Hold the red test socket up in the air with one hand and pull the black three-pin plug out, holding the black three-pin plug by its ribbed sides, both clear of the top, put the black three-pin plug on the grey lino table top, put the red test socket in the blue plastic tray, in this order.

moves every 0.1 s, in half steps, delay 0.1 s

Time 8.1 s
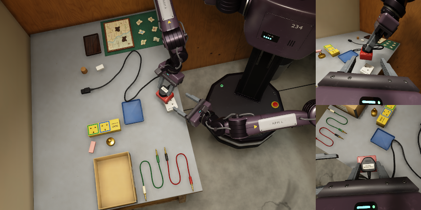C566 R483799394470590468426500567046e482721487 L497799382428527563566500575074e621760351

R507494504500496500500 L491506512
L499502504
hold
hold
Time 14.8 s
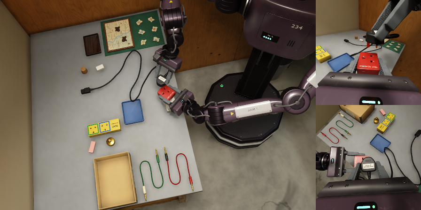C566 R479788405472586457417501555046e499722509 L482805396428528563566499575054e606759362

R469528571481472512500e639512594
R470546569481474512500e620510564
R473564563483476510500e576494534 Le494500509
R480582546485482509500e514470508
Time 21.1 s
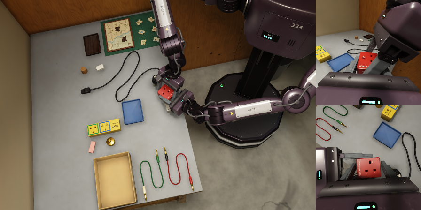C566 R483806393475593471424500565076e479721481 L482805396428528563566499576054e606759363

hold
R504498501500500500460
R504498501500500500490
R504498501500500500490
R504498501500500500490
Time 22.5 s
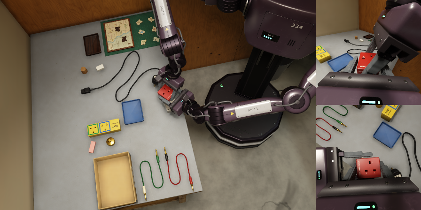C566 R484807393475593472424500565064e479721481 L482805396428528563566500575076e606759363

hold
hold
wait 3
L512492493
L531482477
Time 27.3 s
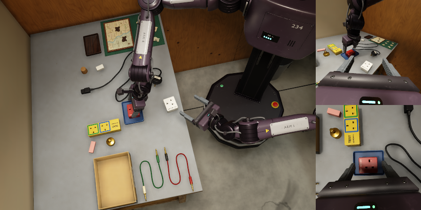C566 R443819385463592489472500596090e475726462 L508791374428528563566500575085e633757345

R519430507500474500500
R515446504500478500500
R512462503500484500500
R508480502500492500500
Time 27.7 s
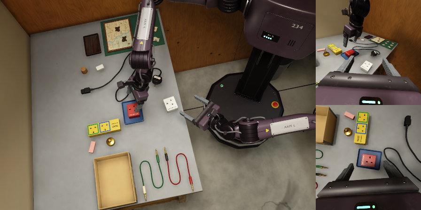C566 R446807386465592483457500590090e476723469 L508791374428528563566500575085e633757345

hold
hold
hold
hold
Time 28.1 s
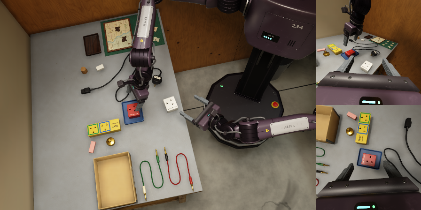C566 R446806386466592483456500590090e476723469 L507791374428528563566500575085e633757345

hold
hold
hold
hold
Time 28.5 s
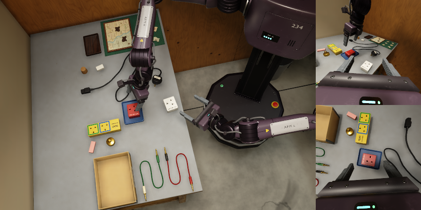C566 R446806386466592483456500590090e476723469 L507791374428528563566500575085e633757345

done
